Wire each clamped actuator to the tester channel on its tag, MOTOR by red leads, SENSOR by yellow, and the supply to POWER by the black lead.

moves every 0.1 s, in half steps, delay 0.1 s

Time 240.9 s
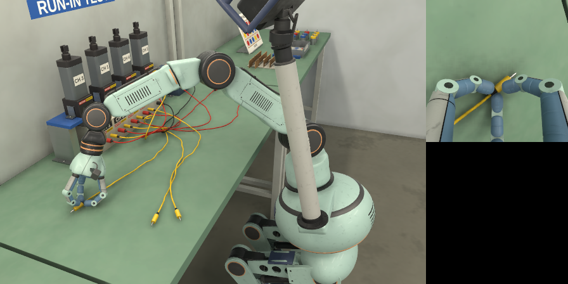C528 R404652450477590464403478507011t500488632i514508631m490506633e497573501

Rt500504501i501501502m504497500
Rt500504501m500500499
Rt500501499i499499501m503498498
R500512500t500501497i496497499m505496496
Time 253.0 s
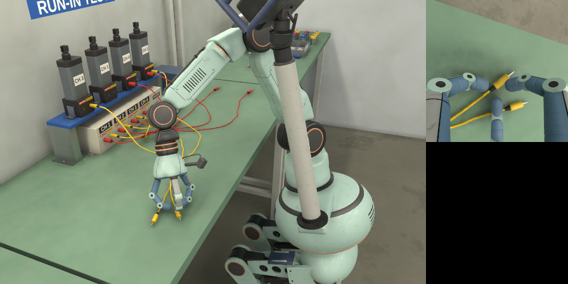C528 R471651441513591460432479430027t500478632i519511633m481511633e525551509

R500514500m504497500
Ri496498500
Rt500503501i495498500m503496500
Rm503497500
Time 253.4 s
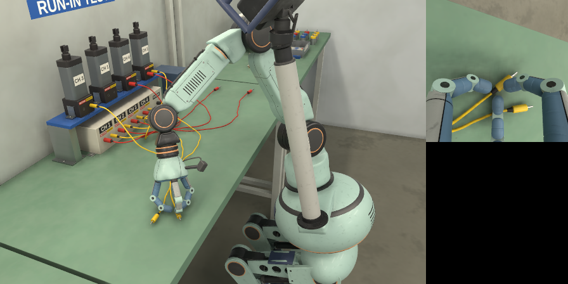C528 R471652441513591460432479430019t500483632i516509632m485510632e525551509

Rt500503501m503497500
Rt500503500i496498501m503497500
Rt500504500m503497500
Rt500504500m503497500
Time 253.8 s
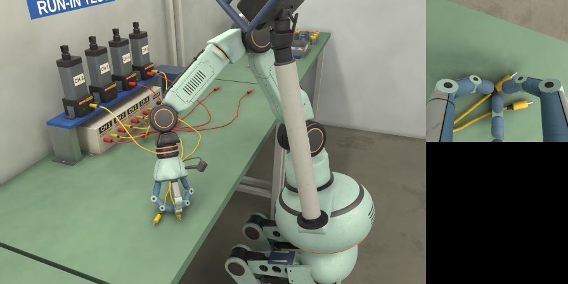C528 R471652441513591460432478430011t500488632i514508631m489507632e525551509

Rt500504500i502501501m503497500
Rt500499500i502501502m503497500
Rm503497500
Rt500501499i499499501m501498499
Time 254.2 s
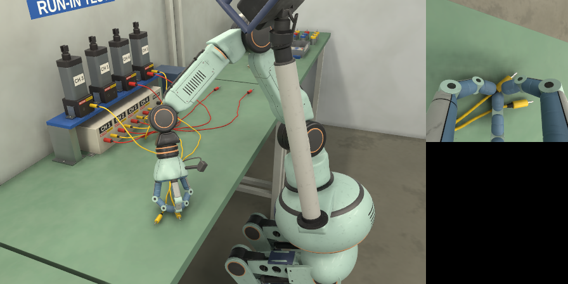C528 R471652441513591460432478430009t500489632i514508630m492506633e525551509

R502502499t500504499i496498500m503497497
R502492499
R502478499t500503498
R502466501t500503498
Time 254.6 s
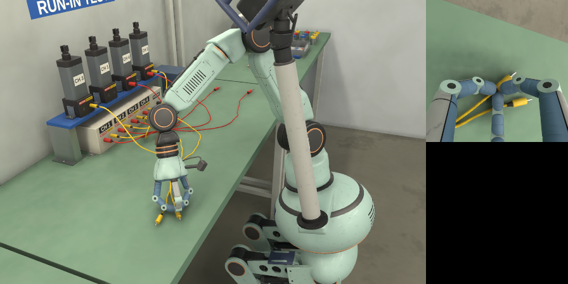C528 R471650441513591460432479430006t500490632i511506630m492506633e526551509

R500458500m503497498
R500458500
R500472500
Rt500503499
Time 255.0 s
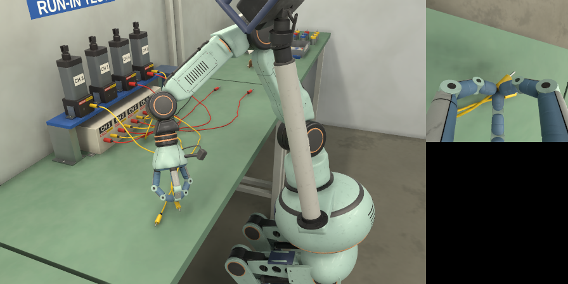C528 R471642441513591460432479430006t500490632i511506630m492506633e529549511

hold
hold
hold
hold
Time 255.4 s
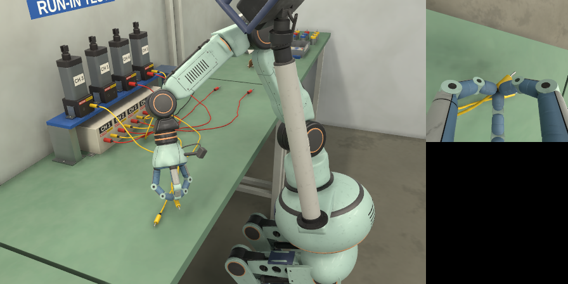C528 R471642441513591460432479430005t500491633i511506630m492507633e529549511

R499472504500502500500
R495448515500508500500t500505497i497498499m506494495
R483450551499528496500t500508494i493496495m510492491
R470466587499550489500t500510493i491495494m513491489
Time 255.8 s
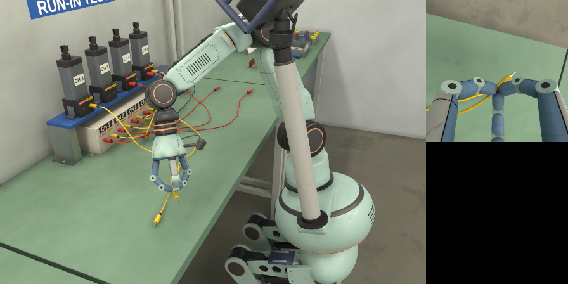C528 R470634446511590459425480437004t500491633i509505629m492507633e533547514

R463474608499560489500
R464476612499560489500t500511492i493496495m514489487
R467478615499562489500t500512492i491495494m515488486
R469478618498562491500t500513491i490494493m517487484
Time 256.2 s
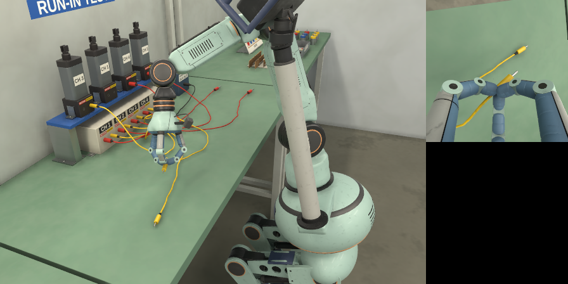C528 R461628470498589455404487477001t500492632i507504628m494507633e542545521

R471478619498562491500t500513490
R472478619498562491500t500513490i489494492
R474474620498562493500t500514490m517486483
R476474620498562493500
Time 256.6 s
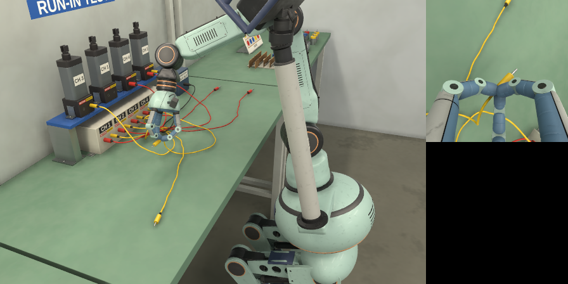C528 R454622500481589458405494530000t500493633i507504628m495508633e550543522

R478474623496562493500
R481474624495562494500i488493491
R484470623497562497500
R486468623496562499500t500514489
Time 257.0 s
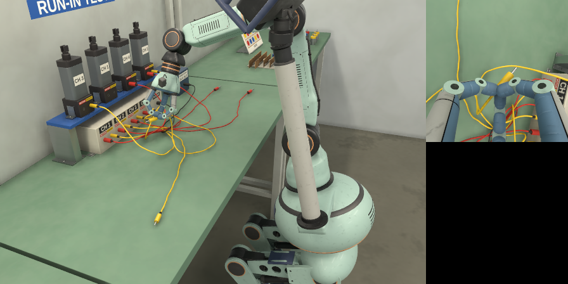C528 R451617523469588465424499565000t500493633i507503629m495508634e552542521

R487466626494562498500
R491466627494562498500
R494466624494562500500
R495468626493562502500m516485482
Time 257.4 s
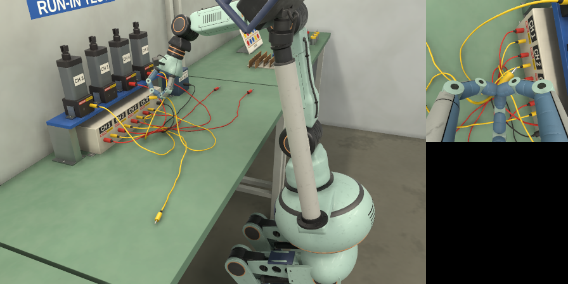C528 R448609551456587478462505592000t500493633i507503629m495508634e550543520

R497482627493562504500
R493500621492560506500
R469516603494546505500
R442528583499528504500
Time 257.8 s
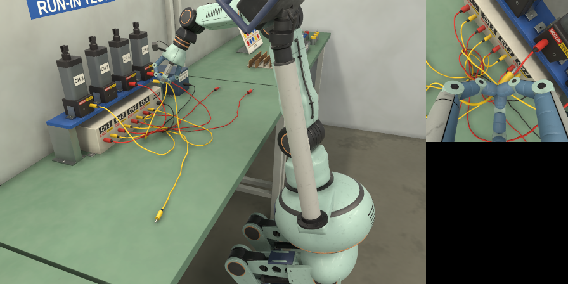C528 R446608577447584492502511599000t500493633i507503629m496508634e544545525

R435530556502514501500
R445524529m516485482
R467514511
R489504503
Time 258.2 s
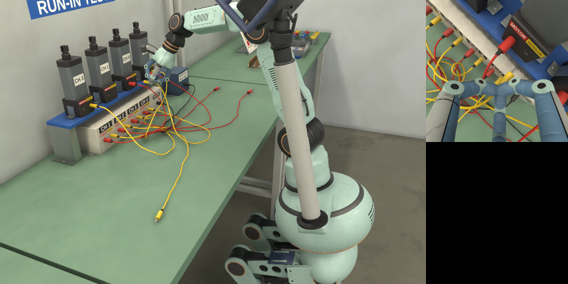C528 R435613585447585496509510599000t500493633i507503629m496508634e535549532

R500500500499500502500
hold
hold
hold
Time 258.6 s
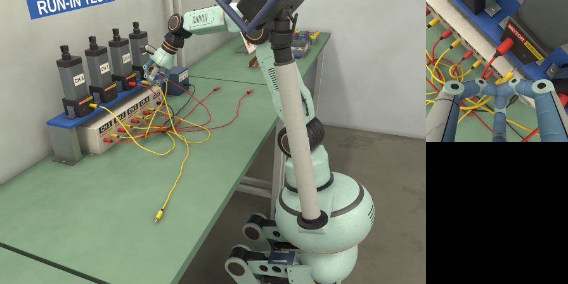C528 R434613585446584496509510599000t500493633i507503629m496508634e535549533

hold
hold
hold
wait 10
R487498502499502498500
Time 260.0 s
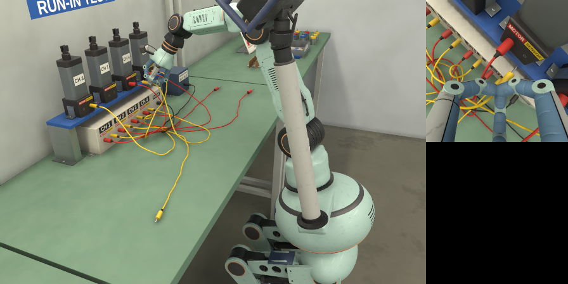C528 R434613585446584496509510599000t500494633i507503629m496509634e535549532

R476496503498504493500
R476498503498504493500
R482496505499504498500
R486496504
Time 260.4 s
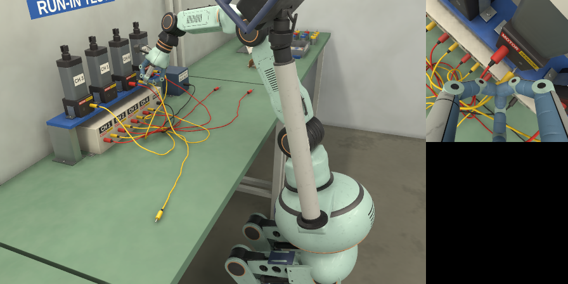C528 R430612586449586496512511599000t500494633i507503629m496509634e530551535

R488500505
R493500502500500500500
R498500501
hold
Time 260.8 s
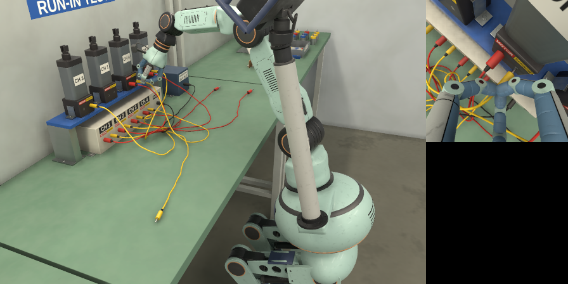C528 R428612587450586496512512599000t500494633i507503629m496509634e529552536

hold
R496498501501500504500
R493498502503500509500
R493500504506500514500
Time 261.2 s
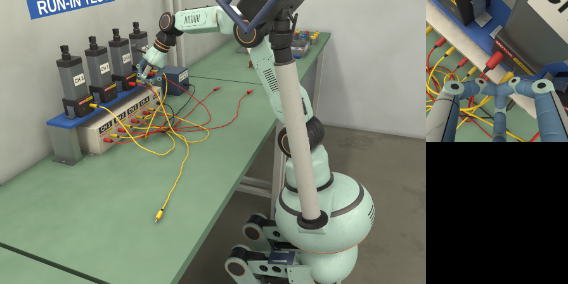C528 R428612587447585497512511599000t500493633i507503629m496509634e530552536

R491500503509500519500
R491500503509500517500i487494490
R490500505507500512500
R483500507
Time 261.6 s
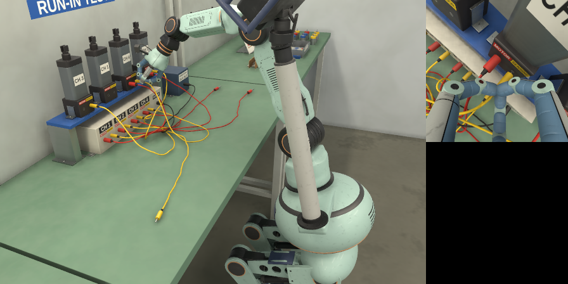C528 R427612588438578501511507599000t500493633i507503629m495509634e533550533

R477500508
R479500508
R486502506499500502500
hold
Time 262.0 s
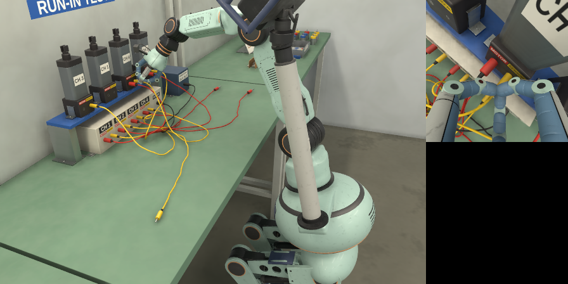C528 R425612588437577501511507599000t500493633i507503629m495509634e532550534

hold
R493500502i488494491m518486482
R500500500t500508493i492497494m512490487
R501502498t500496497i502502500m499497494
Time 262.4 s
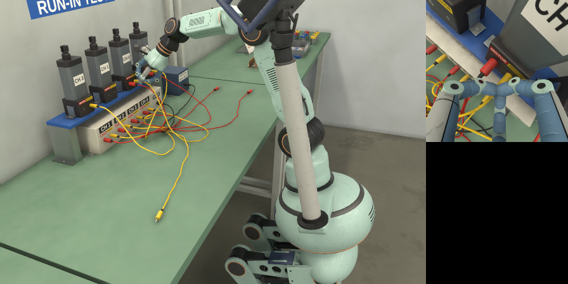C528 R425612588436577501511507599000t500493633i507503629m495509634e533550534

R502498499t500488500i509506503m490502498
R510482495t500486501i510507504m488503499
R522464490t500490502m487503501
R542456485m494501501
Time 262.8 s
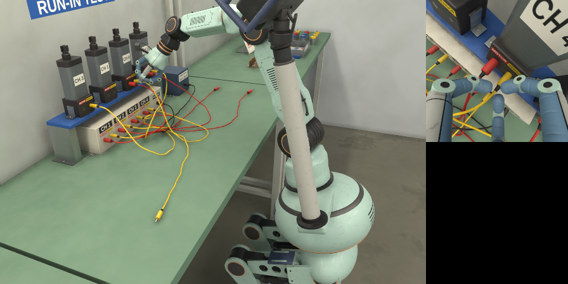C528 R427608587436577501511507599022t500480633i516509632m485510632e535549532

R565460486501502498500t500498500i503502501m496501501
R587480509497518491500m499500500
R599506540493534481500
R596526562492540479500i501501500
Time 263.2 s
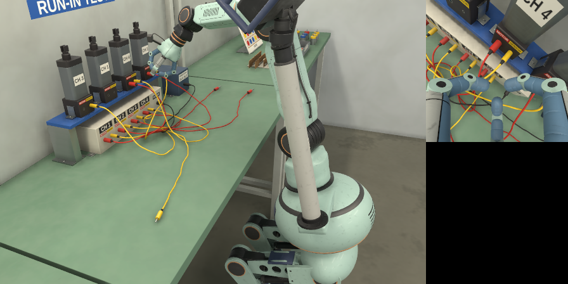C528 R445603589442581507523508597027t500478633i518510633m481511633e544544525

R595534574494544477500
R591536578494548477500
R587536578494548479500
R590538582496550480500
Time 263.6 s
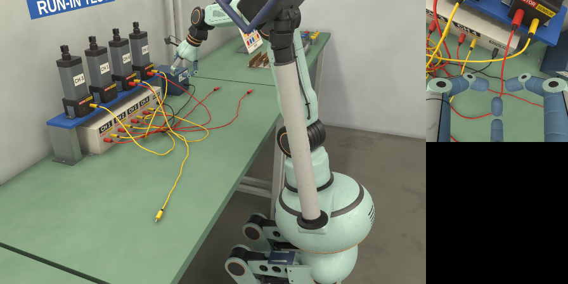C528 R466611606459589520556507583027t500478633i519511633m481511633e544544525

R591538580499550481500
R593538578499550481500
R595538574501548482500
R595538573503548482500
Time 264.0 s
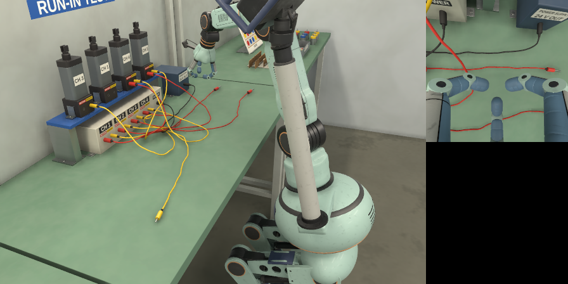C528 R487619623481594530582499558027t500478633i519511633m481511633e542546530

R598538571503548484500
R598536571505550485500
R596536569507548485500
R599538565508546486500
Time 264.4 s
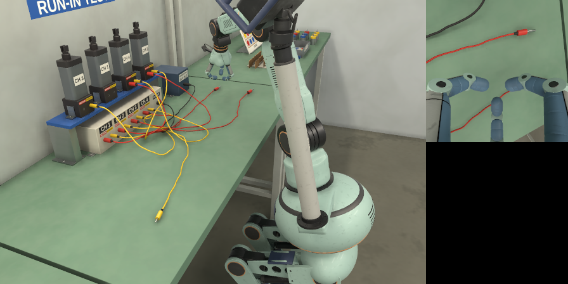C528 R508627638502594535596488525027t500478633i519511633m481511633e540548537

R603540567508546486500
R596548562508538488500
R585556557507528492500
R564552544
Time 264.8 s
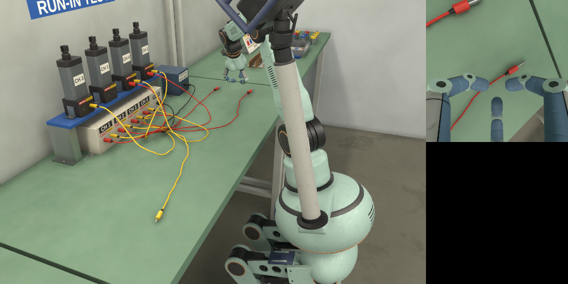C528 R530637651520591536598480497027t500478633i519511633m481511633e539552548

R541542531503504497500
R519524514
R505508504
hold
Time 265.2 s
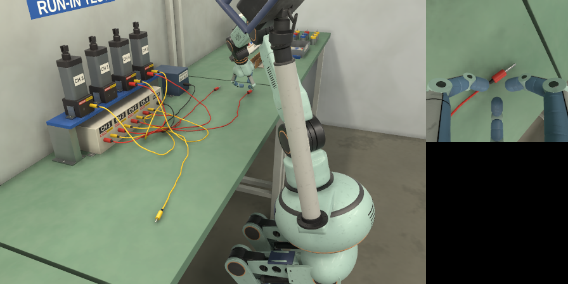C528 R535642655521590537598479495027t500478633i519511633m481511633e540554552

hold
R503520503500502500500
R507540506500504500500
R507544506498506499500
R505538504
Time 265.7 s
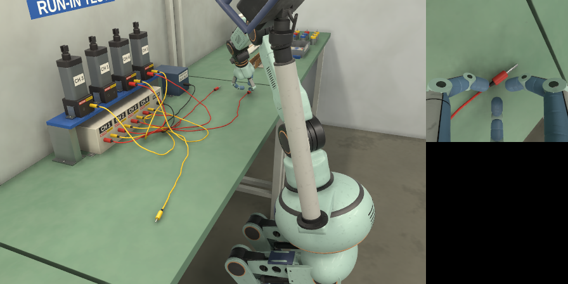C528 R536648655522591536597479493027t500478633i519511633m481511633e539556555

R504530501
R502524501t500505500i495497500m504498500
R500518500i496497500
R502518501i496497501
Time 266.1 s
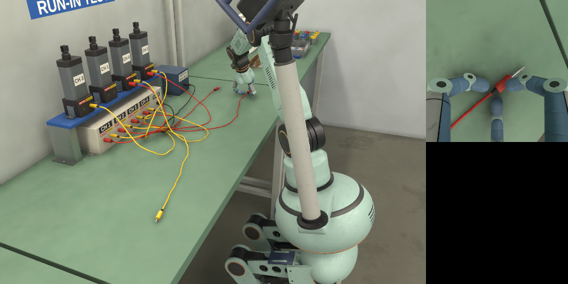C528 R537652656523590536597479492025t500481632i519512632m483510632e538557557

Rt500503501m503497501
Rt500503500m503497500
Rt500503500m504497500
Rt500504500i501500501m504497500
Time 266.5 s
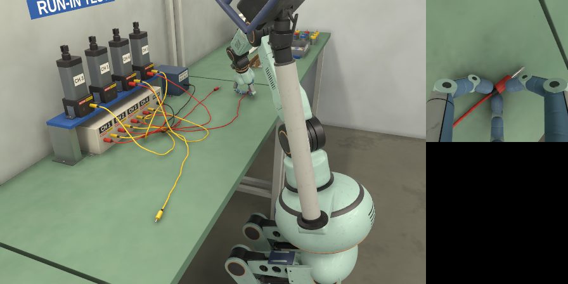C528 R537652656523590537597479492018t500486632i519511631m488507632e538557557

Rt500504500m504498500
Rt500504500m504498500
Rt500499500i501500502m500499500
Rt500501499i497498500m503497498
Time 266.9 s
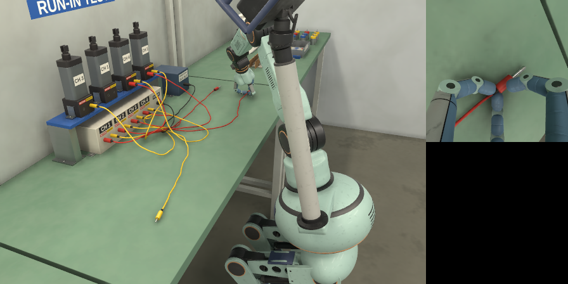C528 R537652656523590536597479492014t500489632i521512630m491506632e538557557

Rt500502498i496497499m504496497
Rt500502499
R502504501
R502494501
R500480500
R500466500i499500501m503498498
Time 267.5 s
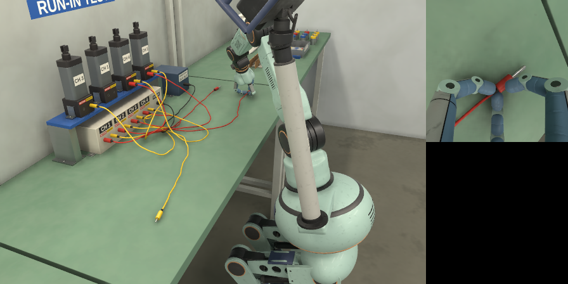C528 R537651656523591535597479492011t500489632i517510630m492505632e539556556

R500458500t500501499m501499499
R500458500
R500472500m501498499
hold
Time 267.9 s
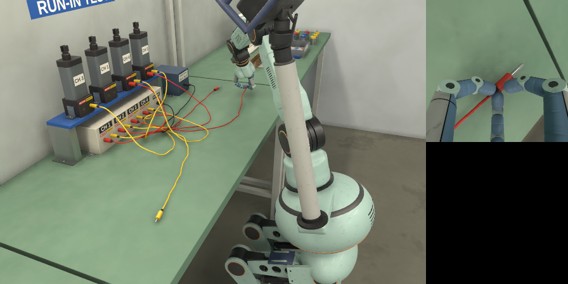C528 R537643656523591536597479492011t500489632i517510631m493505632e540555554

hold
hold
R497474497t500503498i498499499m504497497
R489450488500498500500t500505497i495497497m506495495
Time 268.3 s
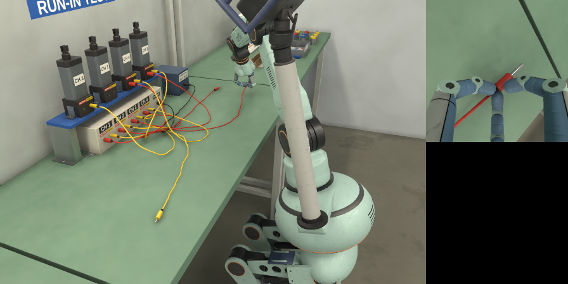C528 R536641656523591535597479492011t500489632i517510631m493505632e540554553

R457452462499486498500
R423468435497474497500t500505497m506495495
R409476420497470497500t500506497i496497499m508494494
R410476418497470497500t500508496i495497498m510493492
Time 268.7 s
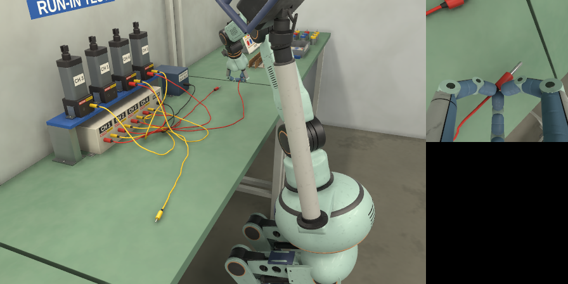C528 R522632644519591538597477508006t500490631i513507628m493506632e539550542

R408476416497470497500t500509494i494496497m512491490
R408476416497470497500t500511493i493496496m514490488
R409474412496470499500t500512492i493496496m515488486
R412472411498470499500i493497496m516487485
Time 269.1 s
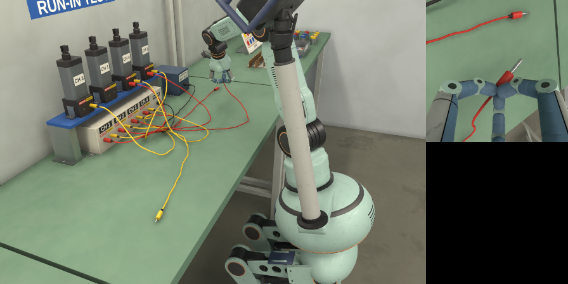C528 R502627625512591540592475530001t500492631i509504626m495507632e541546530

R412472411498470499500t500512492i493497497
R416472412498472499500t500513491i492497496
R419474409498472499500
R421478401498470499500t500513490i492497495m517486483
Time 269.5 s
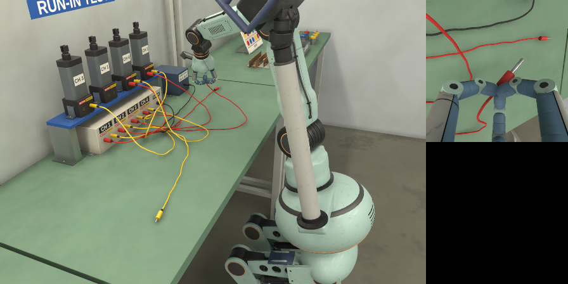C528 R481620602503591542581473552000t500493632i508504626m495508633e545544523

R429488397498468501500
R434492392498470501500
R437494389499470502500
R442494388499470502500
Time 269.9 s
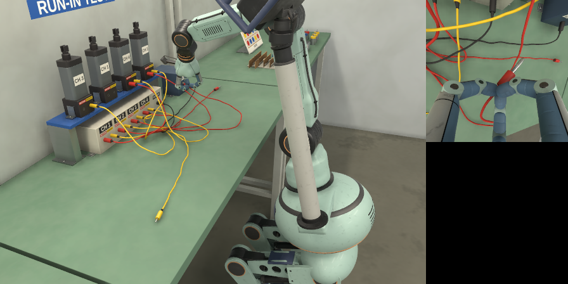C528 R468618582495591542569473567000t500494632i508503626m496508633e550543521

R445494385499470502500
R447494386499470502500
R440492388499470504500
R434488394499470504500
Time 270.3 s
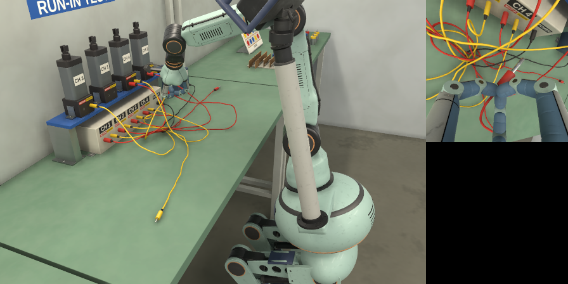C528 R456616557484590540553473581000t500494632i508503626m496508633e551543522

R427486396499470504500
R423486402499472504500
R419484400498472506500
R421482401498472506500
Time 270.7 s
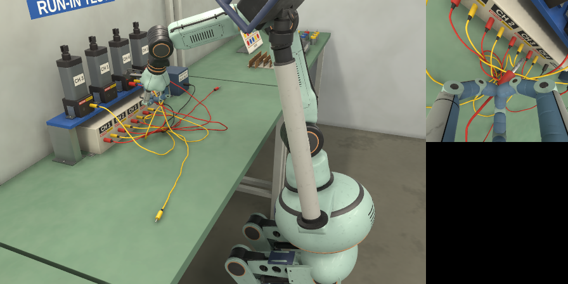C528 R439613534473590536535474590000t500494632i508503626m496508633e542545522

R426482400500470506500
R426486405500472506500
R414500432500476506500
R404516471499484504500
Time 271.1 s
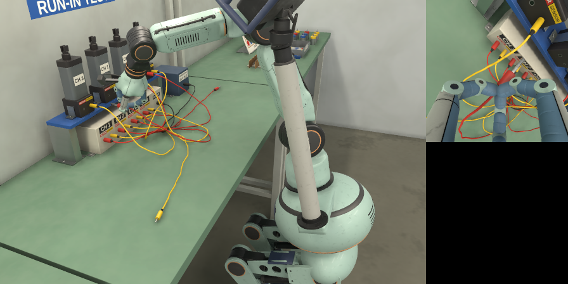C528 R422610515463588530517474595000t500494632i508503626m496508633e529549517

R418522502
R441520516499498502500
R471512514
R490504505t500512491i493497496m515486485
